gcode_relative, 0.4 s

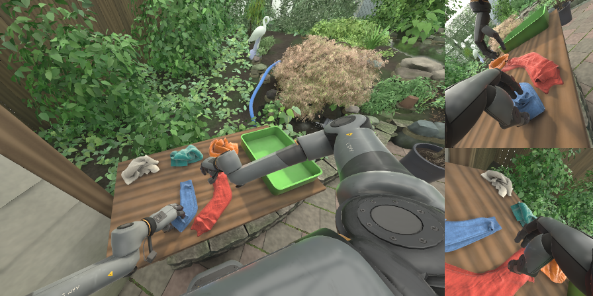R 517 -100 124, -1 0 -100, 91 42 -1, 40, tips 17 19 124, 26 75 125, 6 75 125, -15 75 121. L 385 95 56, 10 -12 -99, -55 82 -15, 41, tips 17 -19 124, 26 -75 125, 6 -76 125, -15 -75 121. Base. Camera 125 -26 747, 64 -23 -73, -33 -94 0

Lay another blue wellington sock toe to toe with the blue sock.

T1 G91 G1 X0.0 Y0.0 Z0.0 A0.0 B0.0 C0.0 S40.3
T2 G91 G1 X-4.0 Y6.2 Z-12.6 A0.0 B0.0 C0.0 S34.8
T2 M100 (thumb) 0.0 -7.2 -1.0
T2 M100 (index) -0.3 5.1 -1.0
T2 M100 (middle) 0.0 3.9 -1.0
T2 M100 (ring) 0.6 4.6 0.0
